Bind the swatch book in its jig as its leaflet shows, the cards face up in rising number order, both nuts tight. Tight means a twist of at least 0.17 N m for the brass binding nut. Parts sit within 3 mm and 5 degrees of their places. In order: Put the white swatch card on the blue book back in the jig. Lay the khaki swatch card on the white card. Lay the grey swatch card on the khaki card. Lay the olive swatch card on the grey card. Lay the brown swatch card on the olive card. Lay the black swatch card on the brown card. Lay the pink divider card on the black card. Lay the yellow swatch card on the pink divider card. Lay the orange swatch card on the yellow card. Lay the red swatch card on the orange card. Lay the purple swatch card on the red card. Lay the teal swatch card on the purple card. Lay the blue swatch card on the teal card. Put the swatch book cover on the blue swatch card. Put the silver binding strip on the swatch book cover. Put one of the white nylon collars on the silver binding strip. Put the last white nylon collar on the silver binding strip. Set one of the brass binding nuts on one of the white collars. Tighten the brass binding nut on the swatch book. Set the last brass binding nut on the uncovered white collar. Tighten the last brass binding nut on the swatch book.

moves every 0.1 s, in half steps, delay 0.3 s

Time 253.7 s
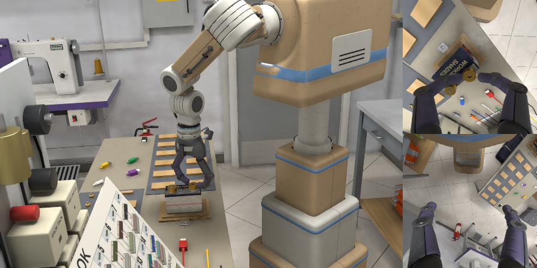C522 R540522623500600500421500439126t500426646i500574647e597480634 L488632489500600500585500447027t500522630i500478630e516524462

L504498500500396500500e510514497
L502498499500434500500
L502496499500476500500
hold
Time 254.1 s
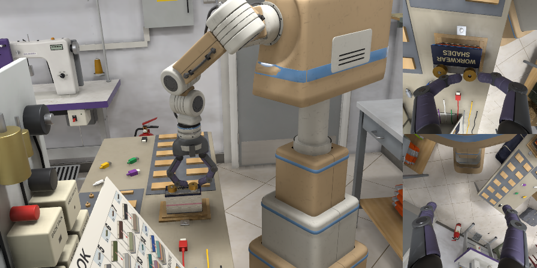C522 R540522623500600500421500439126t500426646i500574647e597480634 L488632489500600500596500527027t500522630i500478630e518525462

hold
L504498502t500495500i500505500
L504498502500502500500
L504496502500504500500
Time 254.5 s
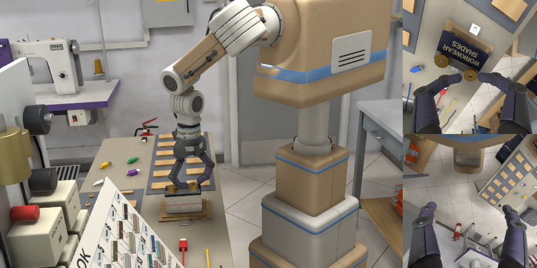C522 R540522623500600500421500439126t500426646i500574647e597481634 L488632489500600500584500554027t500522630i500478630e519526462

L503496501500508500500t500502500i500501500
L503498501501520502500t500500499i500503498
L503498501501536502500t500499498i500505497
L504498500500568500500t500497499i500506498
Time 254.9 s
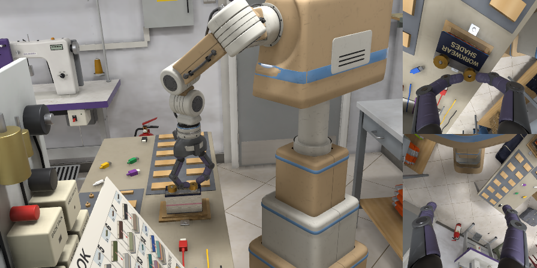C522 R540522623500600500421500439126t500426646i500574647e597481634 L488632490500600500585500552020t500518630i500482631e518526462

L504498500500598500500
L503498501500610500500e496498500
L503498501500614500500t500497499i500506498
L503498501500612500500t500496498i500507497
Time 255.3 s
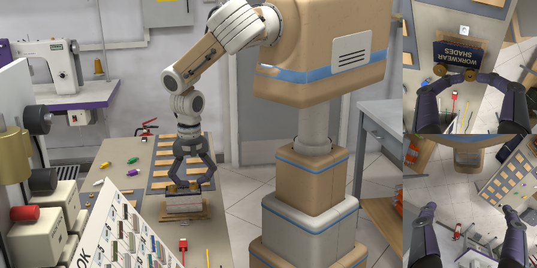C522 R540522623500600500421500439126t500426646i500574647e597481634 L488632490500600500599500517018t500518629i500483629e518525462

L504498500500614500500t500495498i500508497
L503498498501612502500i500509496e498498501
L503498498501612502500t500494497
L502500499500612500500e494502501
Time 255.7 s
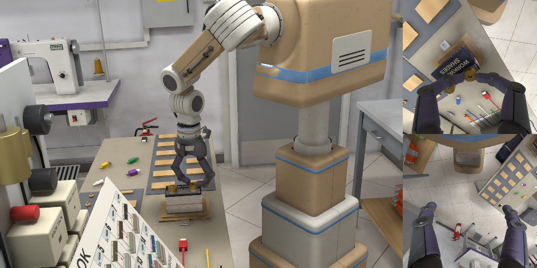C522 R540522623500600500421500439126t500426646i500574647e597481634 L488632490500600500578500438018t500518630i500483630e516523463

L502500499498612501500
L502498499498612501500
L502498499500612500500
L502500499500612500500e492498502
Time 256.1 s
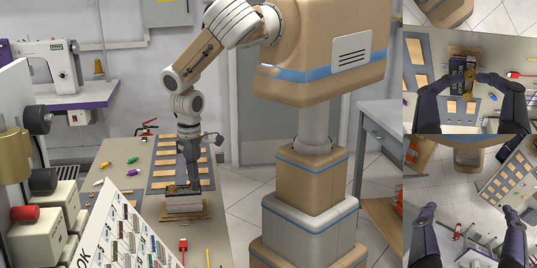C522 R540522623500600500421500439126t500426646i500574647e597481634 L489632490501600500507500400018t500518629i500483630e516522463

L503500501500612500500
L503498501500612500500
L503498501500612500500e496498500
L503498501501614502500
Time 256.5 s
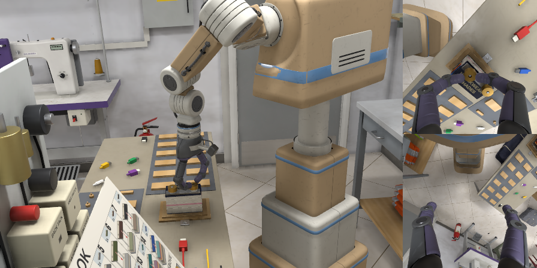C522 R540522623500600500421500439126t500426646i500574647e597481634 L489632490501600500431500428018t500518629i500483630e514521464

L503498501501614502500
L503498501500612500500
L503500501500612500500e494500501
L503500501500612500500
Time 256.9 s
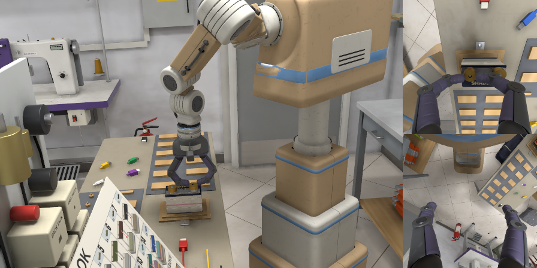C522 R540522623500600500421500439126t500426646i500574647e597481634 L489632490500600500400500504018t500518630i500483630e513520464

L503498501501610502500
L503498501501610502500e497498502
L503498501500612500500
L503498501500612500500e495500503
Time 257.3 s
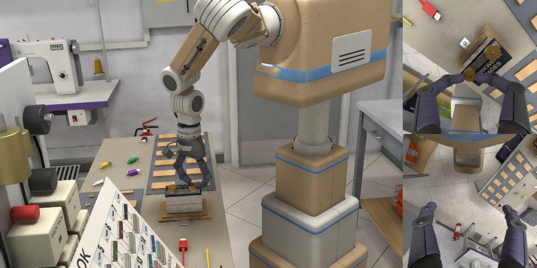C522 R540522623500600500421500439126t500426646i500574647e597480634 L489632490500600500436501577018t500518629i500483630e512518465

L503498501500604500500
L503498501500564500500
L503500501500524500500
hold
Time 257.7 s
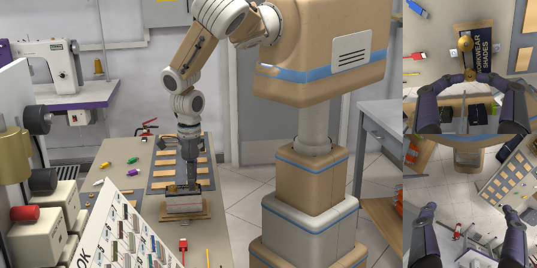C522 R540522623500600500421500439126t500426646i500574647e597481634 L489632490500600500512500599018t500518630i500483630e511517465

hold
L503498501501496502500t500496498i500507497
L503496501501490502500t500499499i500503499
L503496501500480500500t500501500i500499500
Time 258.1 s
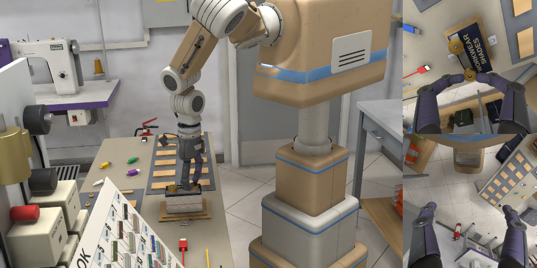C522 R540522623500600500421500439126t500426646i500574647e597481634 L489632490500600499532500595018t500518629i500483630e510517466

L503496501500466500500t500504500i500497500
L504498500500434500500i500496500e502508496
L504498500500404500500
L503498498500392500500
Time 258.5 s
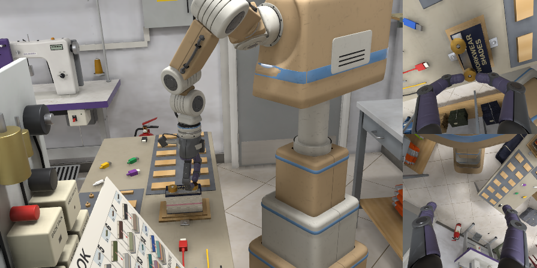C522 R540522623500600500421500439126t500426646i500574647e597481634 L488632490500600500521500598019t500518629i500483630e510517466

L502496499500388500500e505508497
L503496501500386500500i500499500
L503496501500386500500
L503498501500390500500e503508498
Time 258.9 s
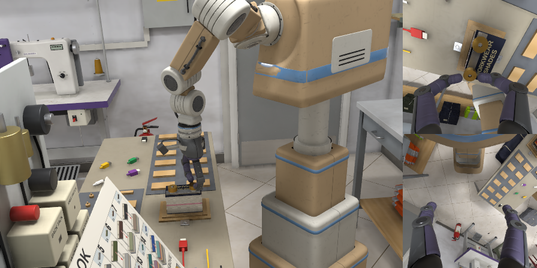C522 R540522623500600500421500439126t500426646i500574647e597480634 L489632490500600500454500589026t500522629i500479630e511517465

L503498501500388500500
L503498501500386500500
L503496498500386500500e505508497
L502498499500388500500
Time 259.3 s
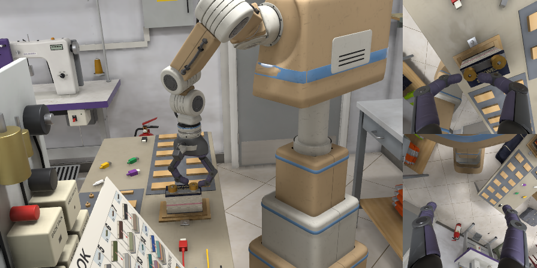C522 R540522623500600500421500439126t500426646i500574647e597481634 L489632490500600500403500526027t500522629i500479630e512519464

L503498501500388500500
L503498501500388500500e505510497
L503496501500386500500
L503496498500388500500
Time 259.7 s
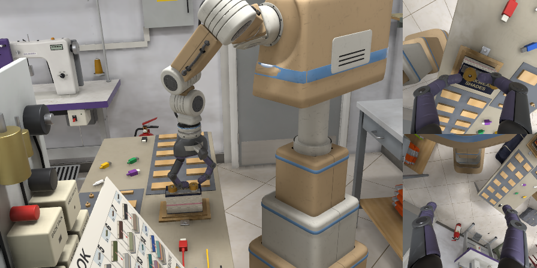C522 R540522623500600500421500439126t500426646i500574647e597481634 L489632490500600500416500445027t500522629i500478630e514520464

L503496498500388500500e505508497
L503498501500388500500
L503498501500388500500
L502498499500388500500e505508497
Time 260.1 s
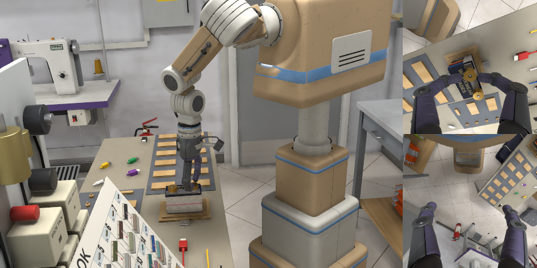C522 R540522623500600500421500439126t500426646i500574647e597481634 L489632490500600500486500401027t500522629i500478630e515521463

L502496499500386500500
L503496501500386500500
L504498500500386500500e507510496
L503498501501388502500
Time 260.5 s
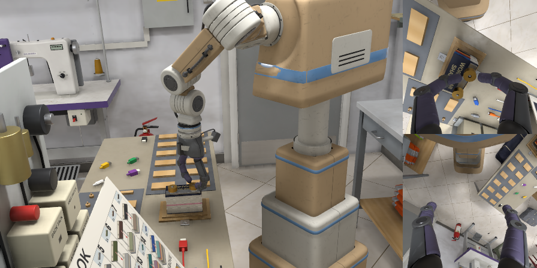C522 R540522623500600500421500439126t500426646i500574647e597481634 L489632490500600500563500422027t500522629i500478630e516523463

L503498501501386502500
L503496501500386500500e503508498
L502496499500394500500
L503498498500434500500
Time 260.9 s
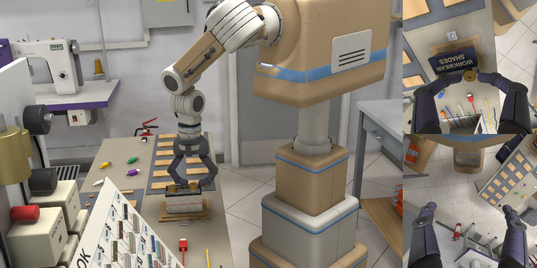C522 R540522623500600500421500439126t500426646i500574647e597480634 L489632490500600500600500496027t500522629i500478630e517524462

hold
hold
L503496501
Lt500495500i500505500
